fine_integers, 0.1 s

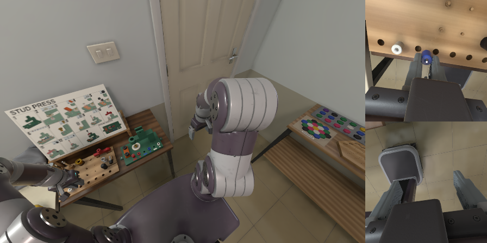R 276 -307 196, 0 0 -100, 0 -100 0, 94. L 414 343 46, 9 0 -100, 0 -100 0, 18. Base. Camera 7 -38 738, 54 -33 -77, -52 -86 0
27565,-30746,19555,31410,-2,-30,9400,41399,34277,4623,31380,72,1451,1778,0,0,0

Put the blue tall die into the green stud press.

27576,-30801,19536,31423,1,-10,9400,41676,29410,6189,31348,51,1420,976,-12,-9,-2
